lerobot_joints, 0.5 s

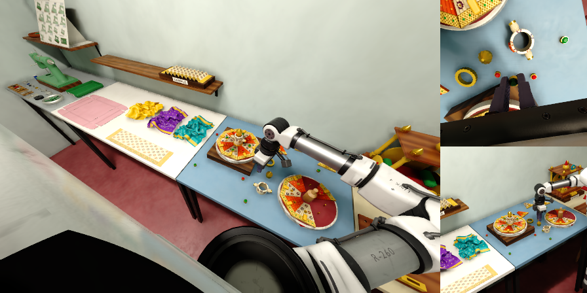R joints 55 94 -94 123 92 -84 -6, 643 47 905, -1 1 -100, -96 28 1, 15. Torso joints 658. Base. Camera 240 37 1447, 59 31 -74, 47 -88 0
{"j1.pos": 54.9, "j2.pos": 94.2, "j3.pos": -93.8, "j4.pos": 122.7, "j5.pos": 92.0, "j6.pos": -84.2, "j7.pos": -6.2, "grip.pos": 13, "t1.pos": 657.5, "forward.pos": 0.0, "left.pos": 0.0, "turn_left.pos": 0.0}

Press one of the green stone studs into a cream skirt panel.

{"j1.pos": 72.2, "j2.pos": 92.2, "j3.pos": -97.8, "j4.pos": 120.5, "j5.pos": 88.5, "j6.pos": -82.1, "j7.pos": -27.3, "grip.pos": 0, "t1.pos": 663.2, "forward.pos": 0.2, "left.pos": 0.0, "turn_left.pos": 0.0}
